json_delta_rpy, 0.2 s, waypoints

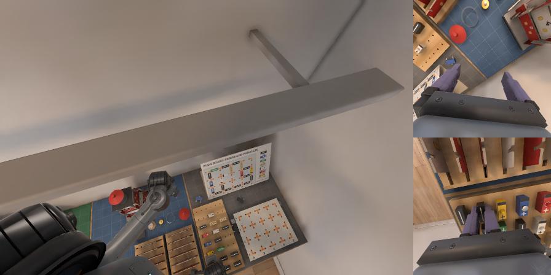R 80 -88 34, 0 0 -100, 64 77 0, 17. L 240 280 188, 0 0 -100, 0 100 0, 94. Base. Camera 216 35 1020, 42 26 -87, 54 -84 0

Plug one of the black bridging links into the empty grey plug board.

{"right": {"position": {"x": 0.1, "y": 0.5, "z": 0.8}, "rotation": {"roll": 0.0, "pitch": -0.1, "yaw": 0.1}, "grip": 0.00}, "left": {"position": {"x": 0.4, "y": 0.1, "z": 0.5}, "rotation": {"roll": 0.2, "pitch": -0.1, "yaw": -0.1}}, "base": {"forward": 0.0, "left": 0.5, "turn_left": 0.0}}
